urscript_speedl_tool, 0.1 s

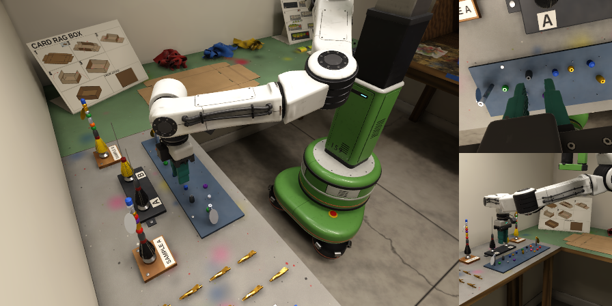R -128 515 510, 0 100 0, -54 0 84, 24. Base. Camera 1447, 0 65 76, 100 0 0

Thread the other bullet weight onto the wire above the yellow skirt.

speedl(in_tool([-0.047, -0.043, 0.156, 0.00, 0.00, 0.00]), a=5)
rq_move(189)
set_base([0.000, 0.000, 0.00])
